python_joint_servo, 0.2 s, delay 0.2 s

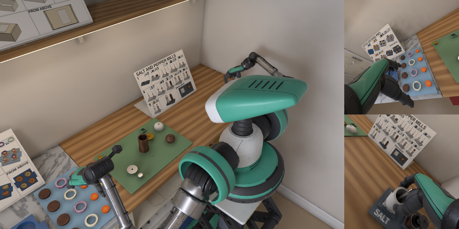R joints 23 86 -15 61 120 -72 -50, 435 -610 117, -5 16 -99, 94 34 0, 45, tips 16 12 124, 23 71 125, 6 73 125, -10 43 55, -22 42 50. L joints -4 55 56 126 64 -108 16, 342 480 239, 0 0 -100, -96 -26 0, 96, tips 15 12 123, 21 -106 124, 4 -106 125, -13 -107 122, -28 -104 102. Torso joints 264. Base. Camera -231 654 1037, 52 -55 -65, -73 -69 0
right.servo_j([0.404, 1.508, -0.262, 1.072, 2.098, -1.257, -0.864])
right.gripper.move(0.045)
right.move_thumb(0.016, 0.012, 0.124)
right.move_index(0.023, 0.071, 0.125)
right.move_middle(0.006, 0.073, 0.125)
right.move_ring(-0.010, 0.043, 0.055)
right.move_little(-0.022, 0.042, 0.050)
left.servo_j([-0.063, 0.965, 0.970, 2.204, 1.110, -1.881, 0.282])
left.gripper.move(0.096)
left.move_thumb(0.015, 0.012, 0.123)
left.move_index(0.021, -0.106, 0.124)
left.move_middle(0.004, -0.106, 0.125)
left.move_ring(-0.013, -0.107, 0.122)
left.move_little(-0.028, -0.104, 0.102)
torso.move(0.264)
base.move(0.000, 0.000, 0.000)

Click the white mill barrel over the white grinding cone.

right.servo_j([0.415, 1.509, -0.257, 1.074, 2.089, -1.268, -0.855])
right.gripper.move(0.029)
right.move_thumb(0.017, 0.043, 0.117)
right.move_index(0.022, 0.058, 0.122)
right.move_middle(0.006, 0.057, 0.119)
right.move_ring(-0.010, 0.044, 0.055)
